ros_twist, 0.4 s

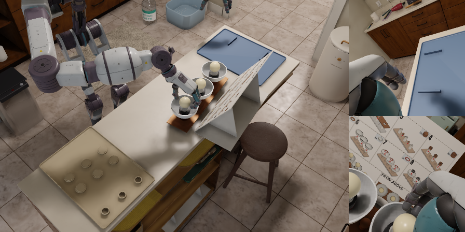R 782 92 141, -3 0 -100, 91 42 -3, 63, tips 21 16 153, 34 99 155, 9 100 155. L 382 613 195, 0 0 -100, -71 -71 0, 119, tips 22 14 152, 30 -130 153, 6 -130 154. Camera 1557 -551 1267, -50 38 -78, 60 80 0

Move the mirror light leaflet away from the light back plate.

right_twist: {linear: {x: -0.022, y: -0.084, z: 0.110}, angular: {x: 0.00, y: -0.01, z: -0.11}}
right_gripper: {position: 0.063}
right_thumb: {thumb_x: 0.000, thumb_y: 0.000, thumb_z: 0.000}
right_index: {index_x: 0.000, index_y: 0.000, index_z: 0.000}
right_middle: {middle_x: 0.000, middle_y: 0.000, middle_z: 0.000}
left_twist: {linear: {x: 0.135, y: -0.064, z: 0.041}, angular: {x: -0.04, y: 0.08, z: -0.11}}
left_gripper: {position: 0.096}
left_thumb: {thumb_x: 0.001, thumb_y: -0.036, thumb_z: 0.002}
left_index: {index_x: 0.000, index_y: 0.043, index_z: 0.003}
left_middle: {middle_x: 0.000, middle_y: 0.035, middle_z: -0.001}
